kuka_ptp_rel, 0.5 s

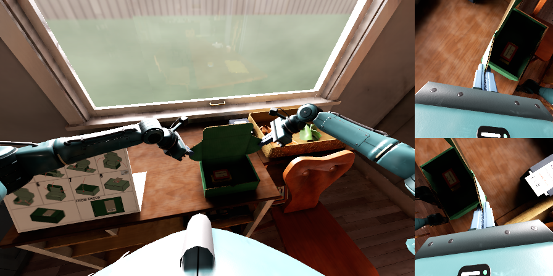R joints 61 52 -66 78 100 -64 -62, 558 -258 168, 20 52 -83, 97 -23 9, 2. L joints 72 37 -87 100 69 -50 1, 517 48 168, 32 -46 -82, -88 -46 -9, 2. Torso joints 459. Base. Camera 113 -4 613, 74 -3 -67, -4 -100 0

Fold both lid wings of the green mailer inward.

R: PTP_REL {A1 -9.93, A2 6.51, A3 3.16, A4 25.80, A5 -36.25, A6 10.80, A7 67.10}
R: GRIP(0.0)
L: PTP_REL {A1 -7.11, A2 -10.16, A3 2.52, A4 8.39, A5 -32.80, A6 -23.54, A7 56.64}
L: GRIP(0.0)
